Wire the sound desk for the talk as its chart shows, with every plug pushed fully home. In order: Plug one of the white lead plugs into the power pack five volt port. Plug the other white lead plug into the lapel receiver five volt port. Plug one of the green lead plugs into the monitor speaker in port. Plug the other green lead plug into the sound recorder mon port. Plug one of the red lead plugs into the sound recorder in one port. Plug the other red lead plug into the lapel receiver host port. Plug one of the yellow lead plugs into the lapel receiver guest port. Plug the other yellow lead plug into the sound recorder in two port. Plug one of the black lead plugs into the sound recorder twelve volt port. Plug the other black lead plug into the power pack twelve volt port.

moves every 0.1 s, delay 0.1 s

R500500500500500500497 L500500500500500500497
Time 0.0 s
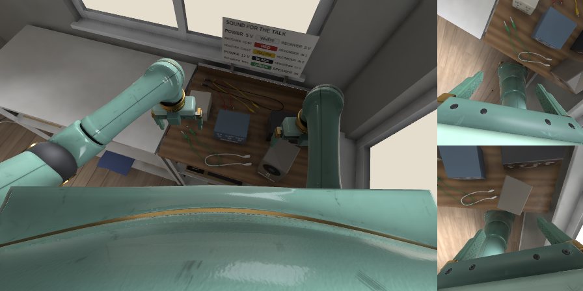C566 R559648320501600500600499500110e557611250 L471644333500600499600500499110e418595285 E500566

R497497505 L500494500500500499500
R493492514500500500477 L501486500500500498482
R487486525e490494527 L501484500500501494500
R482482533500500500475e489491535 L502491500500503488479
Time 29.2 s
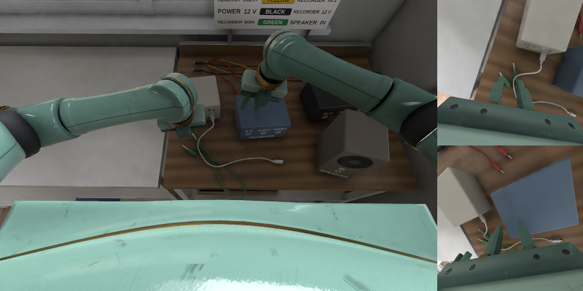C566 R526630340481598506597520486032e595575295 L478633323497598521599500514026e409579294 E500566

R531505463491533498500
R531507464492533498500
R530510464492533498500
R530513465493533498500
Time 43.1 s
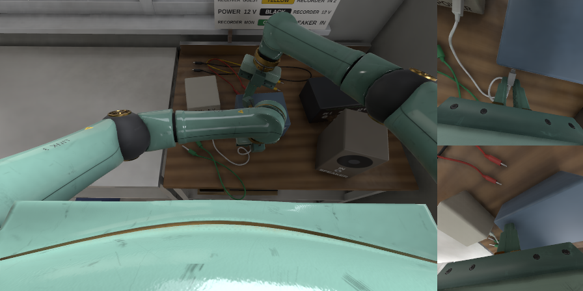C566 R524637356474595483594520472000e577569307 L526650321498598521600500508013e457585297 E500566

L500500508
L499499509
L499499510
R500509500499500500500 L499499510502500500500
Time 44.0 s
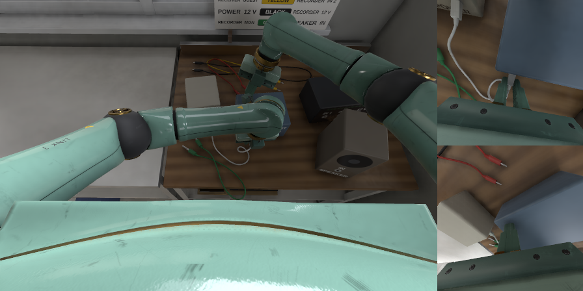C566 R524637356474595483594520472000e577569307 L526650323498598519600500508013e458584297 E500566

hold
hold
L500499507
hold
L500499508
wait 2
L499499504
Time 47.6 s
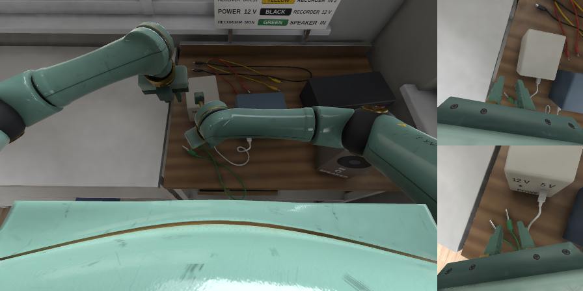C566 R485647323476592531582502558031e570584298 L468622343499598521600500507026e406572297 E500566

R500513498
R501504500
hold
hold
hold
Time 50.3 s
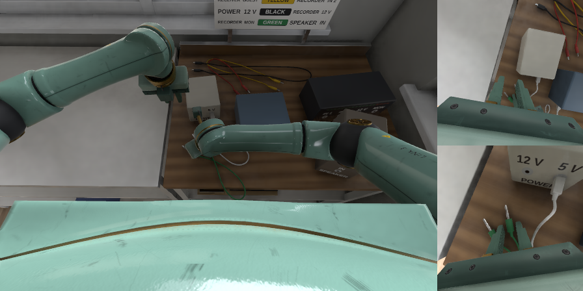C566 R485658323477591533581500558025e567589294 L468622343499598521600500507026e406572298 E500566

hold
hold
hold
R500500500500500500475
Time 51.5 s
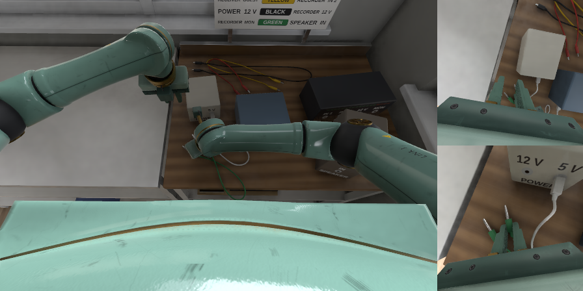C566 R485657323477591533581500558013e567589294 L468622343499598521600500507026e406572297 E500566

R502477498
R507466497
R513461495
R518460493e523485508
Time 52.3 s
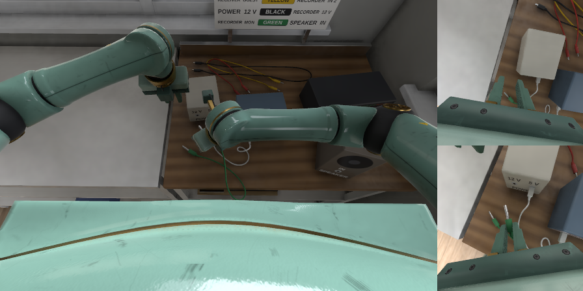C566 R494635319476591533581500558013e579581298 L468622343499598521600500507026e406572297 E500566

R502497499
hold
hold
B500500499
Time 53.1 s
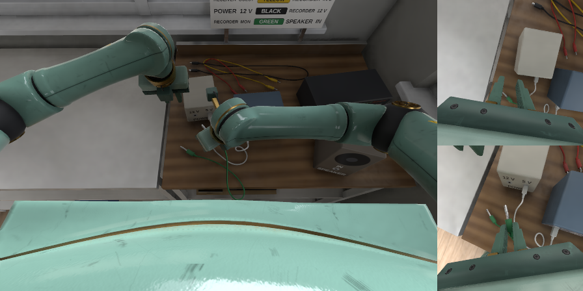C566 R496633318476591533581500559013e583580296 L468622343499598521600500507026e407572299 E500566

R501499499 B490500435
B490500430
B490500431
B491500438
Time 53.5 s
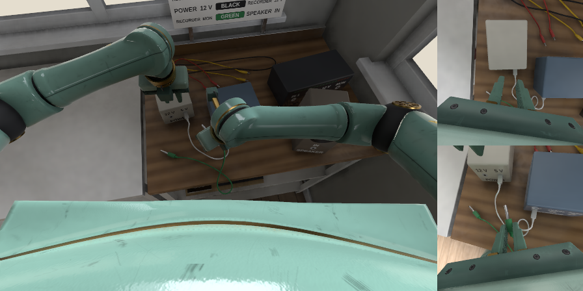C566 R496633319476591533581500559013e583580295 L468622343499598521600500507026e407572299 E500566

B493500448
B495500462
B497500479
hold
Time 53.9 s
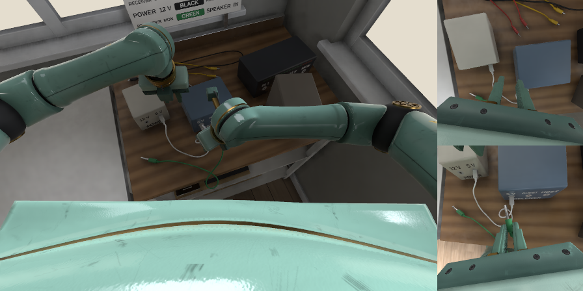C566 R496633319476591533581500559013e581580298 L468622343499598521600500507026e405572298 E500566

hold
hold
hold
R502499499 L502499499
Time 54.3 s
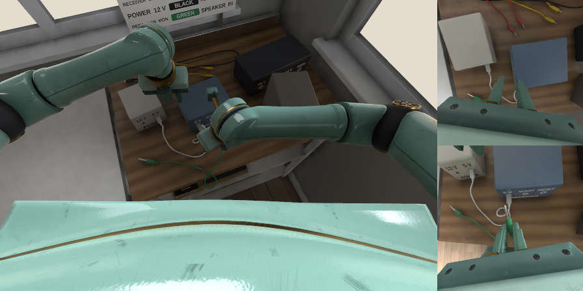C566 R496633318476591533581500559013e581580298 L468622343499598521600500507026e406572297 E500566

R512497499500501500500 L512497499500500499500
R525494498500502500500 L525495498500501497493
R540491498499507500500 L540493497499503492500
R550489497499511499500 L551491496498506487491
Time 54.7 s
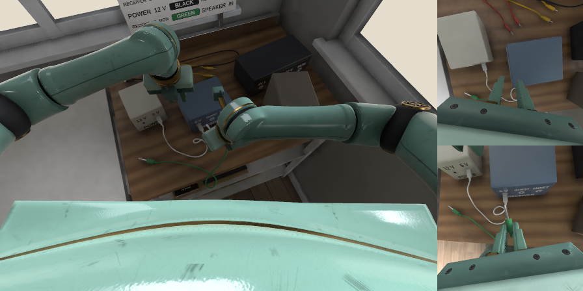C566 R503631318476591533582501557013e590579296 L475621343502598521600497506019e411573300 E500566

R554488497499513499500 L557489496498507484500
R555487497500514499500 L558489495498507483496
R556488497500514499500 L559488495499507483500
R557490497499514499500 L559488495499507483495
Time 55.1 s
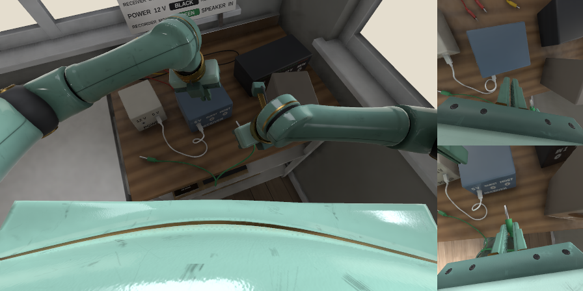C566 R522626317483592536591501542013e604575290 L496617341522596517597478498005e419575302 E500566

R557492498499514500500e541476472 L559488496500507482500
R558495499500515500500e539475468 L559489496500506481500
R554502502501514500500e533479467 L559490495500506482500
R547509503501512500500e524485470 L558491495501506482500
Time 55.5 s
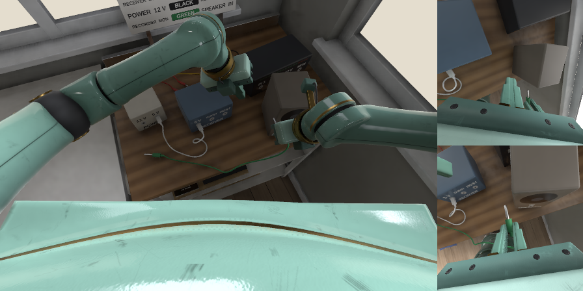C566 R546623317490592538597501523013e621565278 L520613340547588512588454490000e431579302 E500566

R531515505501508499500e512494482 L556496496501506483500
R513518505501504499500e502502494 L549502497501505484500
R503512504e499504500 L533509497501503489500
R500504501 L517514498
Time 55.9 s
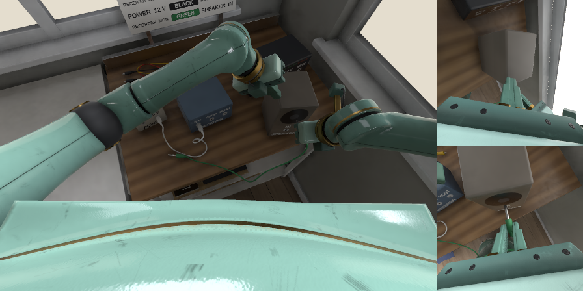C566 R560629319496591541599500511013e627562270 L543611338567574508574435483000e445584299 E500566

L506510499501500498500
hold
L501504500
hold
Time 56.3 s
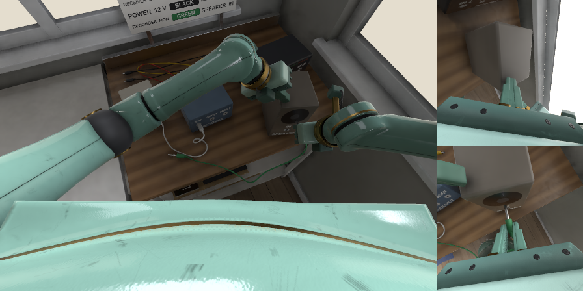C566 R560629319496591541599500511013e627563270 L548614338570571508571432481000e448586297 E500566

hold
hold
hold
R501499500
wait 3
R500507501
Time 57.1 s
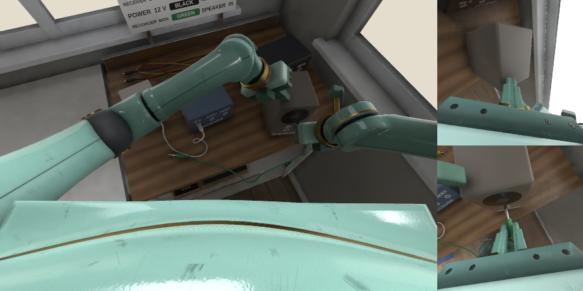C566 R560629319496591541599500511013e627562270 L548614338570571508571432482000e448586297 E500566

R500514501
R500520500500501501500
R499524500
R499526500499501500500 L501505500
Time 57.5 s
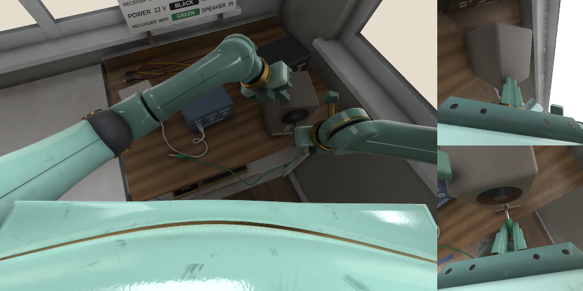C566 R560636319496591541600500510013e626565270 L548614338570571508571432482000e448586297 E500566

R499526500499501500500 L501507500
R499523501 L501509500
R499519501 L501510500
R500513503 L501511500
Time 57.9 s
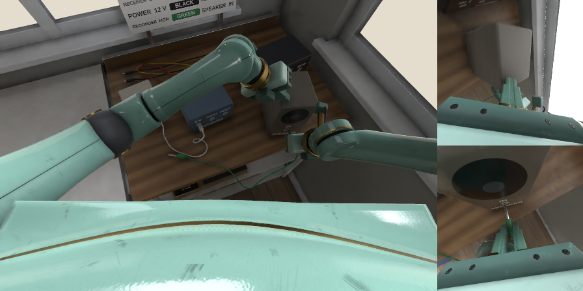C566 R559646319496592540600500509013e624570270 L548614338571570508570431481000e448586297 E500566

R501508504 L501513500
R500504503
hold
hold
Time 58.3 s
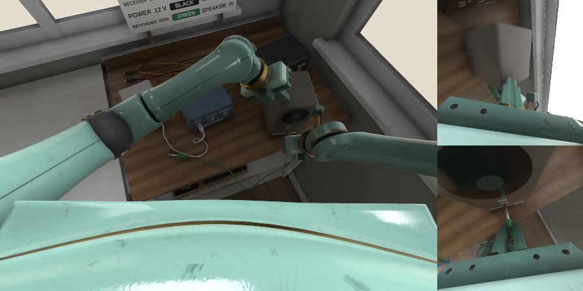C566 R559649320496592540600500509013e622572271 L548614338572569508569430481000e448586297 E500566

hold
R501500503
R501500506
R501501508
R501501510
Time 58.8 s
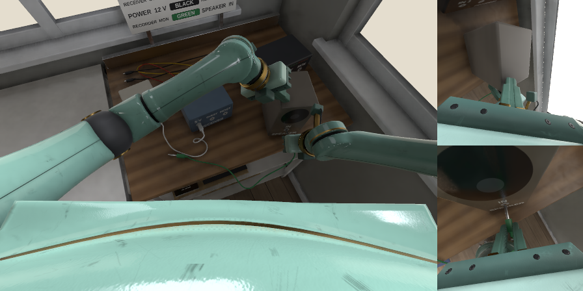C566 R559649321496592540600500509013e622572271 L548614338572569508569430481000e448586297 E500566

R500500512
R500500512
R500500512
R501499512
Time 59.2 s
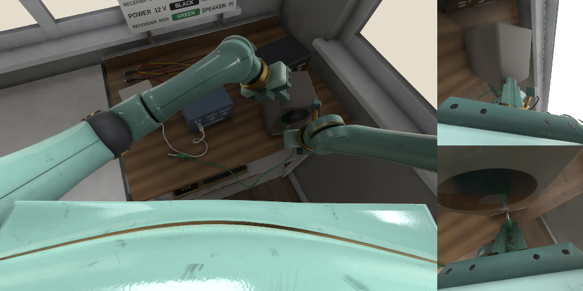C566 R559649325496592539600500509013e620572274 L548614339572569508569430481000e448586297 E500566

R501499511
R501500511
R501500512
R501500513
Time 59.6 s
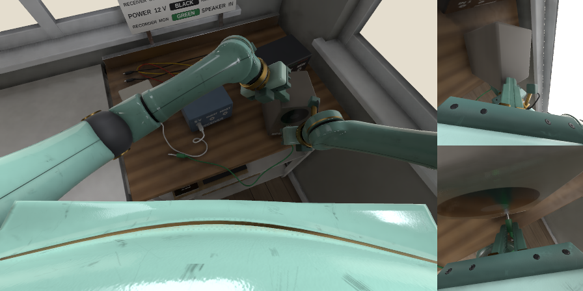C566 R558649327496592538600500509013e620572275 L548614339572569508569431481000e448586298 E500566

hold
R501500511
R501500509
R501500509
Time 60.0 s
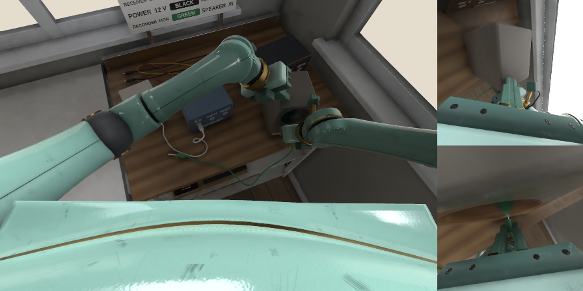C566 R558649328496592538600500509013e620572275 L548614339572569508569430481000e448586297 E500566

R501500509
R501500510
R501500511
hold
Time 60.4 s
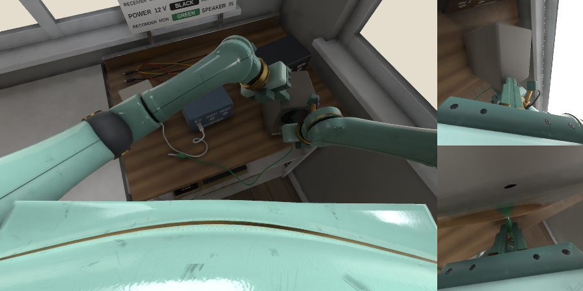C566 R558649329496592538600500509013e619572276 L548614339572569508569431481000e448586297 E500566

R501500510
R501500509
R501500510
hold
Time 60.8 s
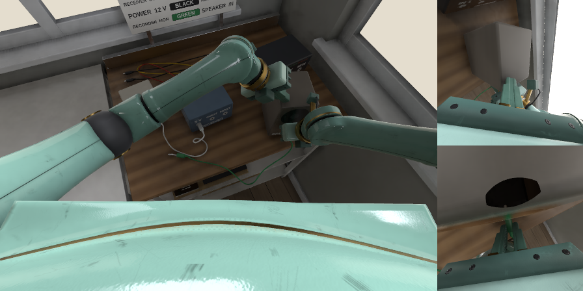C566 R558649329496592538600500509013e619572276 L548614339572569508569431481000e448586298 E500566

hold
R501499505
R502499501503501500513
R501498500
hold
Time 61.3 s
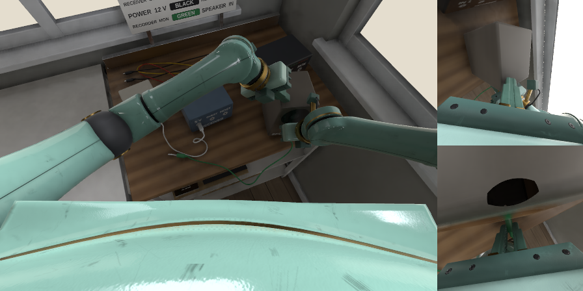C566 R558649329496592539600500509013e619573275 L548614338572569508569430482000e448586297 E500566

R501500500
hold
hold
hold
hold
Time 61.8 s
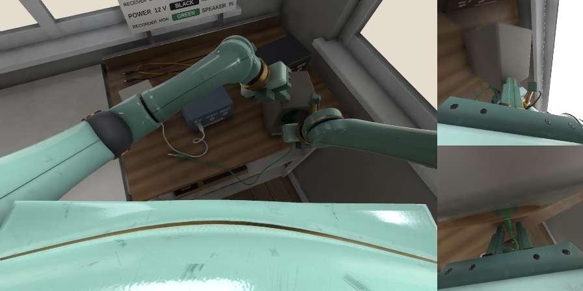C566 R559649329497591541600500508026e620573275 L548614338572569508569430482000e448586297 E500566

hold
R501502501
hold
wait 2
R500489498499499500500 L498503502
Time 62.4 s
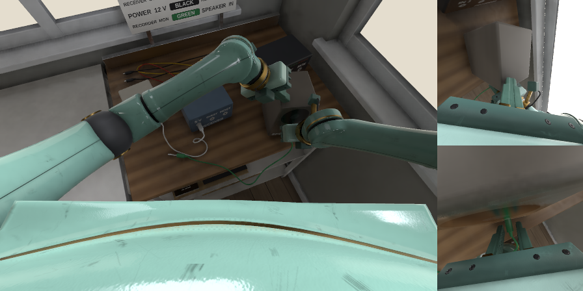C566 R559649329497591541600500508026e620573274 L548614338572569508569430482000e448586297 E500566

R498478496499497499500 L493493505
R488472494498491497500 L481483511
R476473492496486495503 L470475515
R465479491495484494500 L461475519
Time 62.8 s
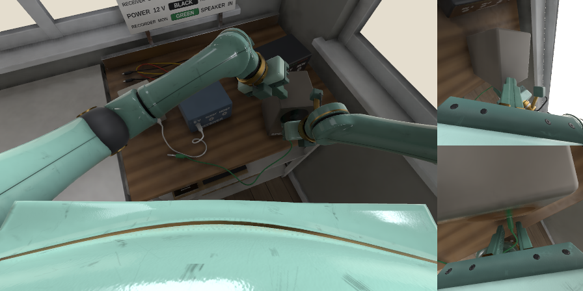C566 R556642327496592539599499514026e620570275 L544611340570571508571432482000e445584298 E500566

R460487491495483494500 L459478521
R456493492495482495500e471505529 L458481522
R455497492496482495500 L458482522
R455500492496482495500 L460484521
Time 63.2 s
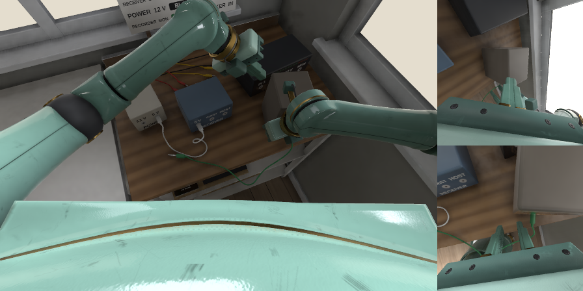C566 R541635323494595531592493538029e611571285 L528601348570571508571432482000e433579302 E500566

R455502492495482496500 L465487519e482492502
R456503493495483497503 L473489515
R456504493496482497500 L481492510
R455504492496482497500 L489496505
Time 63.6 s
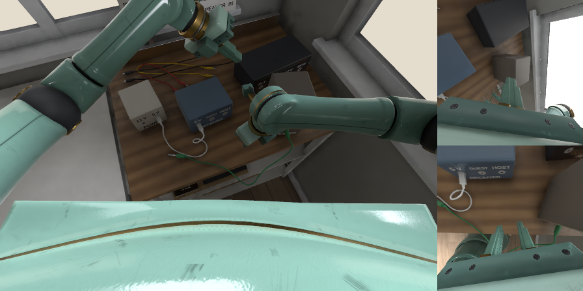C566 R519636320493597522576491564032e592575297 L512595357570571508571432482000e424575303 E500566

R455504492496482498500
R456505493496482498500
R457506493496482498500
R456507492496481499500
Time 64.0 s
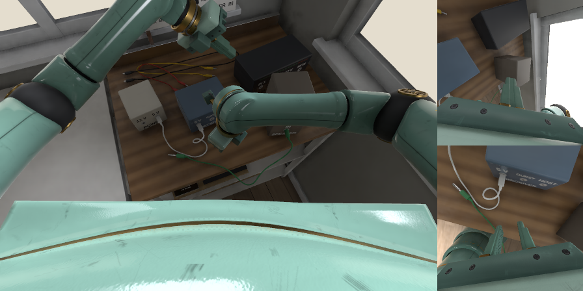C566 R503638318492598516559492580032e579576301 L510595358570571508571432482000e424575303 E500566

R455508492497481500500
R457510493497482500500
R459512493497482500500
R462516494497483500500
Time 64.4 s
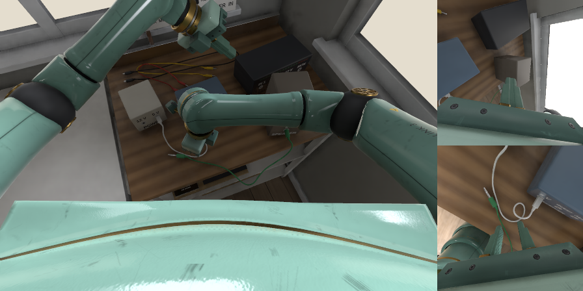C566 R482643315491599507532497595032e556578302 L510595358570571508571432482000e424575303 E500566

R468519495497485501500
R480521496498490501500
R491520498500495501500
R498513499
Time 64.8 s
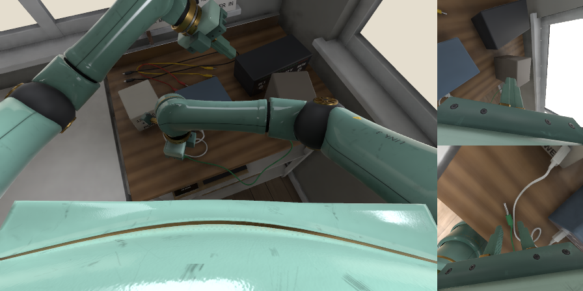C566 R471650313490599501514501599032e546580299 L510595358570571508571432482000e424575303 E500566

hold
hold
R501500500500500500500
hold
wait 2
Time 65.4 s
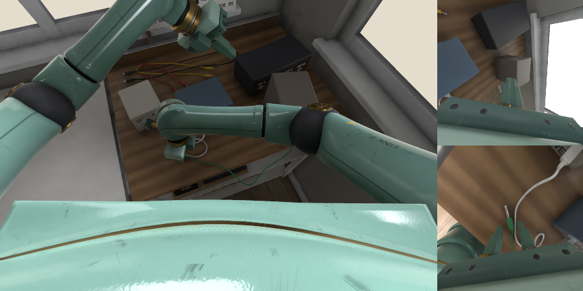C566 R471653313490599501513500599032e545582298 L510595358570571508571432482000e424575303 E500566

hold
R499499499
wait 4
R499502500500499500500
R499504500500498500500
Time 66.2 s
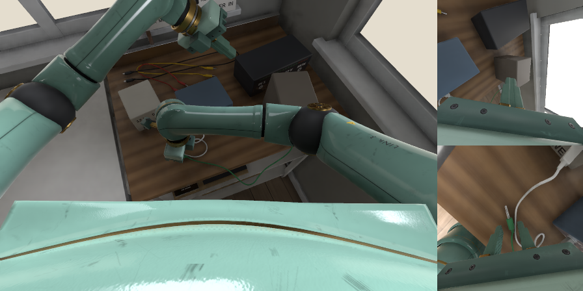C566 R471653313490599501513500599032e545582298 L510595358570571508571432482000e424575303 E500566

R499505500500497500500
R499505500
R500505500
R500505500
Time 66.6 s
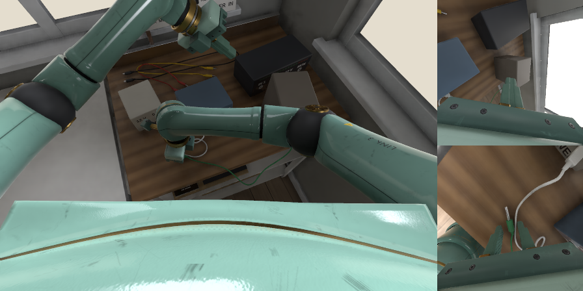C566 R470655313490599501510500600032e544582297 L510595358570571508571432482000e424575303 E500566

R501505500
R500505499
R500505499
R500505499
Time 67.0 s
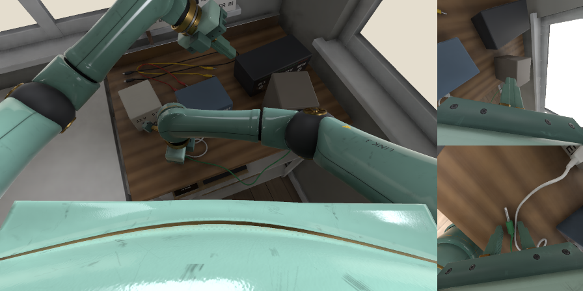C566 R470657313490599501510500600032e544583296 L510595358570571508571432482000e424575303 E500566

R500505500
R500500500
hold
R500500500
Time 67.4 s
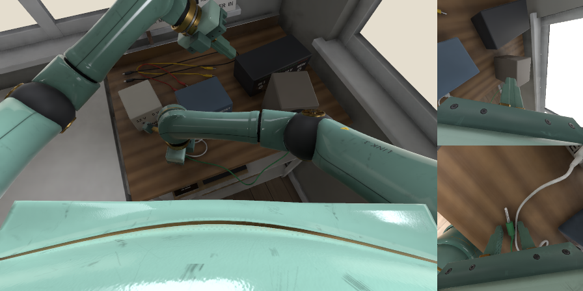C566 R470658313489599501510500600032e543584296 L510595358570571508571432482000e424575304 E500566

hold
hold
hold
hold
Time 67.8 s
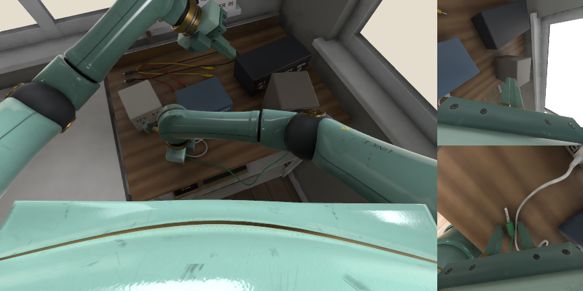C566 R470658313489599501510500600032e543584296 L510595358570571508571432482000e424575303 E500566

R501498500
R501496500500500500468
R500496500
hold
